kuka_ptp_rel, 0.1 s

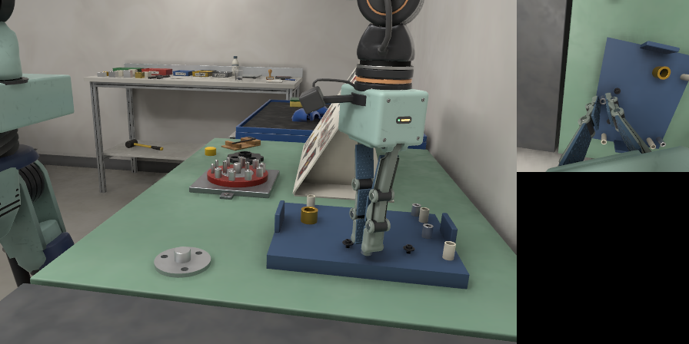R joints 13 68 -1 49 1 64 -39, 686 -157 908, 0 0 -100, -43 90 0, 14. Torso joints 436. Base. Camera 623 -681 1137, -14 95 -29, 99 15 2

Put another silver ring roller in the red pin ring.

PTP_REL {A1 -0.45, A2 -2.30, A3 -0.10, A4 2.73, A5 0.08, A6 -0.32, A7 0.82}
GRIP(10.8)
